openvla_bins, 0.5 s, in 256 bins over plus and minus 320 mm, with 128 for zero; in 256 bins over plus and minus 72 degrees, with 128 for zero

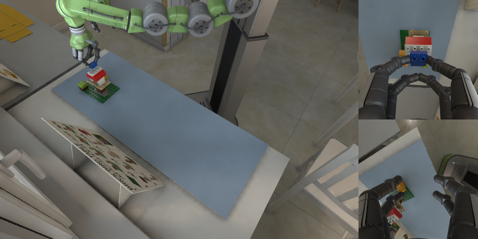R -367 -461 1133, -6 59 81, 89 -34 31, 59, tips 18 -38 146, 18 38 146, -18 38 146, -18 -38 146. L -404 -262 1028, -5 58 81, -55 66 -51, 25, tips 18 20 145, 18 -20 146, -18 -4 140, -18 6 141. Base. Camera 919, 6 -58 -81

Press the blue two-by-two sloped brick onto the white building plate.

128 128 128 128 128 128 120 128 128 128 128 128 128 128 128 128 128 128 128 130 133 132 128 128 128 21 128 128 128 128 128 128 128 128 128 128 128 128 128 128 128
